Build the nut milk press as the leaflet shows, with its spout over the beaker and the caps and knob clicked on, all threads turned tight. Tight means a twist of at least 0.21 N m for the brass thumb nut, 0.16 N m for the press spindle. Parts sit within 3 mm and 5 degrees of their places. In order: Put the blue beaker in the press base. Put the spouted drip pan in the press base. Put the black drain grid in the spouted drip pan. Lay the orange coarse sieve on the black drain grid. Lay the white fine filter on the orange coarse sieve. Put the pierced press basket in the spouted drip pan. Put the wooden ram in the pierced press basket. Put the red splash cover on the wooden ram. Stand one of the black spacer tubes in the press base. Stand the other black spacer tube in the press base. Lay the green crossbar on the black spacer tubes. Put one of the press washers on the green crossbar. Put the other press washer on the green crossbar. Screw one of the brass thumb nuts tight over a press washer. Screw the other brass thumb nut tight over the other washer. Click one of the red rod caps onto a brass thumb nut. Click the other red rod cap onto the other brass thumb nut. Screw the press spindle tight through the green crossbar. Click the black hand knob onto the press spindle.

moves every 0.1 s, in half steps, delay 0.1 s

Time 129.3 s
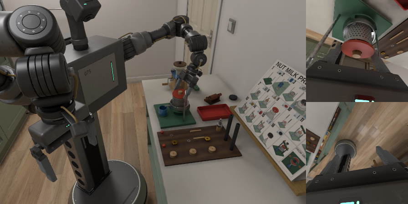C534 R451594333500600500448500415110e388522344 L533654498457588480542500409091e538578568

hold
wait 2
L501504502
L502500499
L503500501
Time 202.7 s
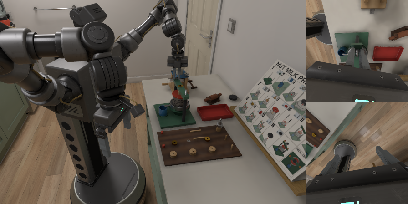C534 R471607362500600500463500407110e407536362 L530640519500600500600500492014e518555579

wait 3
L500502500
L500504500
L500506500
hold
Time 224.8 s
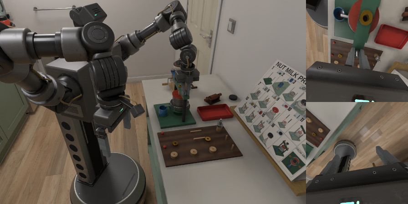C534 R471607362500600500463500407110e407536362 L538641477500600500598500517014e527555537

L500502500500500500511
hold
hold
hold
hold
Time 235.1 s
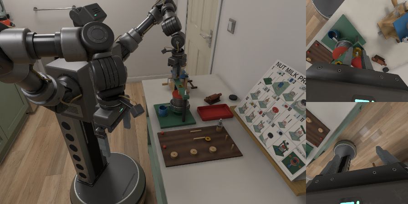C534 R470607362500600500463500407110e407536362 L530639520500600500576500565025e517553579

L503502501499620498500
L503502501498620501500e498498501
L503502501500620500500
L503502501499620498500
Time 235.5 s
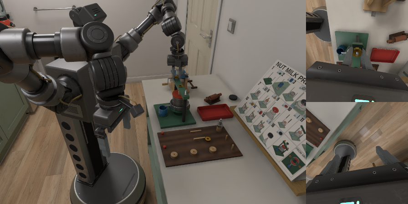C534 R470607362500600500463500407110e407536362 L530639520499600500600501492025e517553579

L503502501499620498500e498498501
L503502501498618501500
L503502501498620501500
L503502501497618499500e496498500
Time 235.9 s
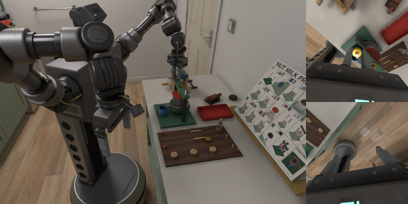C534 R470607362500600500463500407110e407536362 L530639520499600500556500417025e517552579

L504502500499620498500
L504502500499618498500
L504502500497618499500
L504502498497618499500e498498501
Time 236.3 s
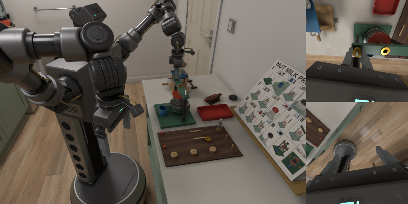C534 R470607362500600500463500407110e407536362 L530639520499600500489500401025e516551578

L504502498497620499500
L504502498497620499500
L504502498497620499500e496498502
L504502498497620499500
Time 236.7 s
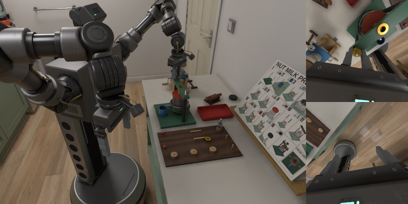C534 R470607362500600500463500407110e407536362 L530639520500600500422500438025e516551578

L504502498498620501500
L502502499498618501500e498500501
L502502499498618501500
L502502499498620501500e504508505
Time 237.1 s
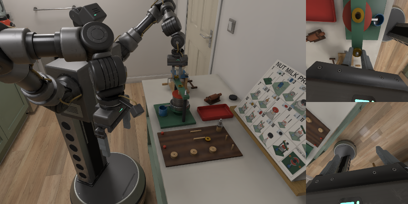C534 R470607362500600500463500407110e407536362 L530639520500600500401500512025e516550578

L502502499498620501500
L502502499498620501500
L502502499498618501500
L502502499498612501500
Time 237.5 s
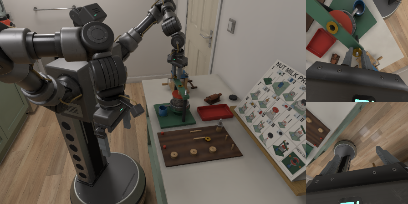C534 R470607362500600500463500407110e407536362 L530639520500600500440500580025e516551578

L502502499498574501500
hold
L502502499500506500500
hold
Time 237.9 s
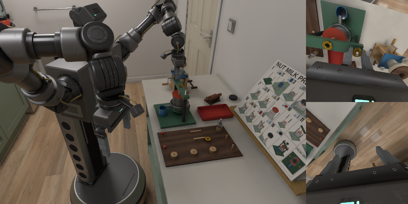C534 R470607362500600500463500407110e407536362 L530639520500600500488500599025e517552578

hold
L500500500
hold
hold
hold
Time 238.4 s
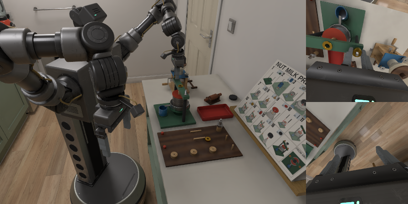C534 R471607362500600500463500407110e407536362 L530639520500600500488500599025e516552578

L500500500500500500511
hold
hold
hold
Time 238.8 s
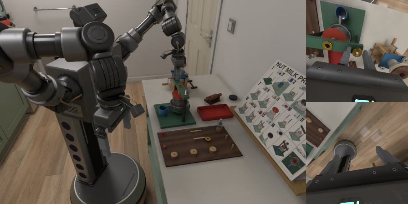C534 R471607362500600500463500407110e407536362 L530639520500600500488500599036e517552578

L500500500500482500500
L500502500500442500500
L502502499500404500500
L500502500500384500500e501502502
